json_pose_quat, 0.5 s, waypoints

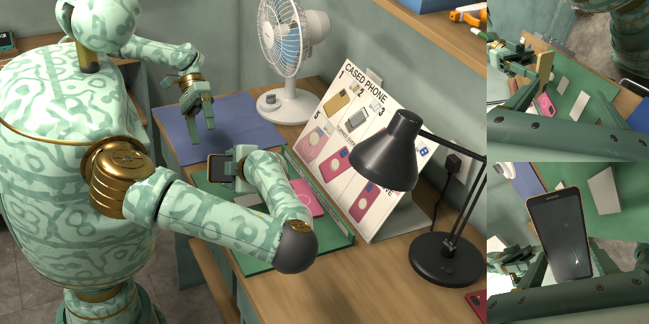R 361 28 124, -8 82 -57, -25 -57 -78, 69. L 337 167 150, -8 -80 -59, -23 59 -77, 92. Base. Camera -46 -1093 1045, 29 74 -60, 93 -36 0
{"right": {"position": [0.361, 0.028, 0.124], "rotation": [0.456, -0.880, 0.092, 0.095], "gripper": 0.069}, "left": {"position": [0.337, 0.167, 0.150], "rotation": [0.088, 0.087, -0.888, 0.442], "gripper": 0.092}, "base": [0.000, 0.000, 0.000]}

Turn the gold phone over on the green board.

{"right": {"position": [0.332, 0.021, 0.161], "rotation": [0.661, -0.726, 0.130, 0.136], "gripper": 0.059}, "left": {"position": [0.357, 0.089, 0.151], "rotation": [0.126, 0.132, -0.732, 0.656], "gripper": 0.084}}
